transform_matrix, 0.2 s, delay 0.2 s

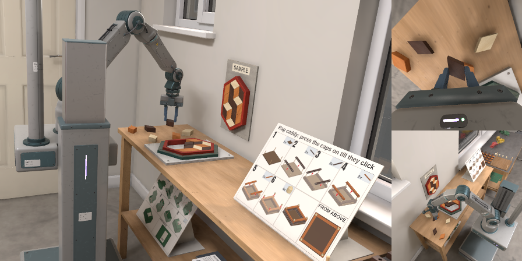R 277 -493 89, 1 0 -100, -43 -90 -1, 38. Base. Camera -1525 225 585, 87 -42 -27, -41 -91 9
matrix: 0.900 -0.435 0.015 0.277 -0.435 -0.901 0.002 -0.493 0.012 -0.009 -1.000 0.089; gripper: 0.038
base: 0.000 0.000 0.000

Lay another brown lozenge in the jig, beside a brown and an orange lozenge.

matrix: 0.719 -0.695 0.011 0.195 -0.695 -0.719 -0.001 -0.475 0.008 -0.007 -1.000 0.089; gripper: 0.029
